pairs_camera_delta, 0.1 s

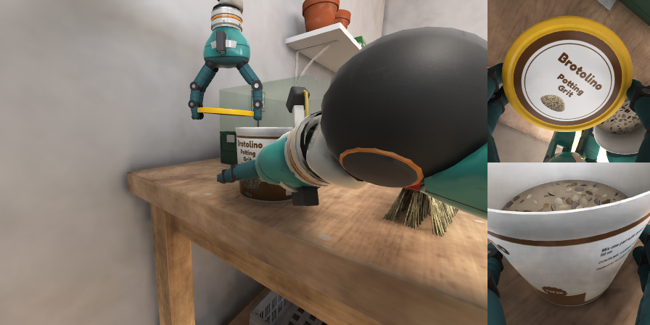R 43 22 331, -15 20 97, 99 -1 15, 126, tips 0 -75 146, 12 74 147, -12 73 147. L -35 -102 420, -2 98 18, 98 6 -19, 108, tips 0 63 146, 12 -62 147, -12 -61 147. Camera 991, 0 -98 -18

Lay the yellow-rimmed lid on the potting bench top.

R: position x=+2 y=+0 z=-5 thumb thumb_x=+0 thumb_y=+0 thumb_z=+0 index index_x=+0 index_y=+1 index_z=+0 middle middle_x=+0 middle_y=+1 middle_z=+0 | L: position x=-23 y=+39 z=+21 rotation rx=-0.1 ry=+0.2 rz=-1.6 grip=-15 thumb thumb_x=+0 thumb_y=-28 thumb_z=+2 index index_x=+0 index_y=+23 index_z=+2 middle middle_x=+0 middle_y=+21 middle_z=+2
